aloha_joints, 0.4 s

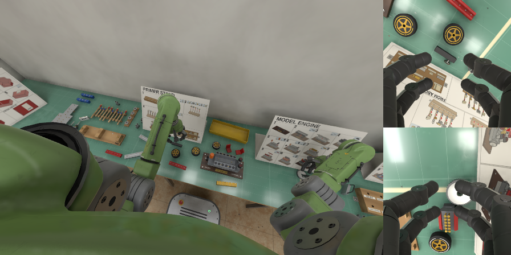R joints 43 23 27 41 135 122 97, 428 -538 76, -14 7 -99, 99 -3 -14, 19, tips 18 -17 147, 18 17 147, -18 16 147, -18 -17 146. L joints -2 -45 88 66 55 -141 -4, 402 187 192, -1 0 -100, -50 87 1, 38, tips 19 27 146, 18 -27 146, -18 -26 146, -18 27 147. Torso joints 811. Base. Camera 99 15 843, 50 13 -85, 26 -97 0
[-0.029, -0.783, 1.529, 1.154, 0.953, -2.460, -0.064, 0.30, 0.019, 0.027, 0.146, 0.018, -0.027, 0.146, -0.018, -0.026, 0.146, -0.018, 0.027, 0.147, 0.753, 0.395, 0.472, 0.709, 2.363, 2.130, 1.690, 0.15, 0.018, -0.017, 0.147, 0.018, 0.017, 0.147, -0.018, 0.016, 0.147, -0.018, -0.017, 0.146, 0.811, 0.000, 0.000, 0.000]

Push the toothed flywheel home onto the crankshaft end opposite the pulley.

[-0.029, -0.783, 1.529, 1.153, 0.953, -2.460, -0.064, 0.30, 0.019, 0.027, 0.146, 0.018, -0.027, 0.147, -0.018, -0.027, 0.147, -0.018, 0.026, 0.146, 0.752, 0.419, 0.418, 0.699, 2.398, 2.071, 1.727, 0.15, 0.018, -0.017, 0.146, 0.018, 0.017, 0.146, -0.018, 0.017, 0.147, -0.018, -0.017, 0.147, 0.811, 0.000, 0.000, 0.000]
